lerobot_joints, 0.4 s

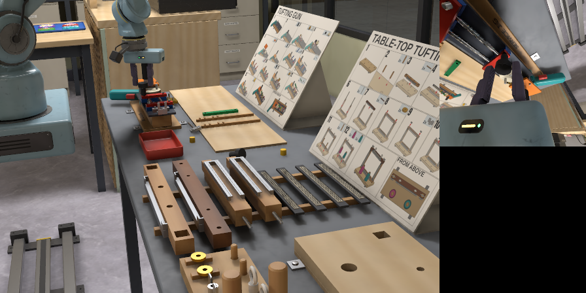R joints -29 33 6 131 -16 18 -22, 371 217 859, 0 1 -100, -89 45 0, 32. Torso joints 523. Base. Camera 177 -1373 1218, 24 91 -33, 96 -27 -4
{"j1.pos": -29.5, "j2.pos": 33.5, "j3.pos": 6.3, "j4.pos": 131.1, "j5.pos": -15.9, "j6.pos": 18.1, "j7.pos": -21.9, "grip.pos": 44, "t1.pos": 523.3, "forward.pos": 0.0, "left.pos": 0.0, "turn_left.pos": 0.0}

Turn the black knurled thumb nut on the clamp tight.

{"j1.pos": -19.3, "j2.pos": 34.1, "j3.pos": 17.0, "j4.pos": 132.2, "j5.pos": -37.2, "j6.pos": 20.4, "j7.pos": -54.9, "grip.pos": 44, "t1.pos": 523.3, "forward.pos": 0.0, "left.pos": 0.2, "turn_left.pos": 0.0}
